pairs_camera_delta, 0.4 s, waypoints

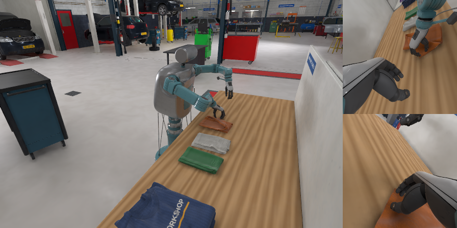R 416 31 1696, 3 89 45, 100 -1 -6, 29, tips 15 24 124, 21 67 126, 4 69 126. L 521 -162 1772, 0 82 57, -21 -56 80, 37, tips 15 -21 124, 21 -72 126, 4 -72 126. Base. Camera 1623, -3 -89 -45

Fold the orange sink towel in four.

R: position x=-4 y=+3 z=+1 rotation rx=-0.1 ry=-0.1 rz=+0.2 grip=-16 thumb thumb_x=+0 thumb_y=+7 thumb_z=+0 index index_x=+0 index_y=-11 index_z=+0 middle middle_x=+0 middle_y=-9 middle_z=+0 | L: position x=+0 y=+0 z=+0 grip=+1 thumb thumb_x=+0 thumb_y=+0 thumb_z=+0 index index_x=+0 index_y=+0 index_z=+0 middle middle_x=+0 middle_y=-1 middle_z=+1
